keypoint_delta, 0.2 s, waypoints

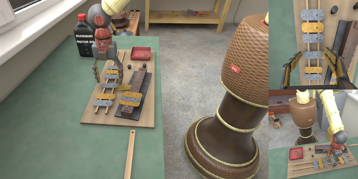R -125 453 605, 0 100 0, 100 0 -6, 90. Camera 504, -1 65 76, 100 2 0

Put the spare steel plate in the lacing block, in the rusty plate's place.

R500510499
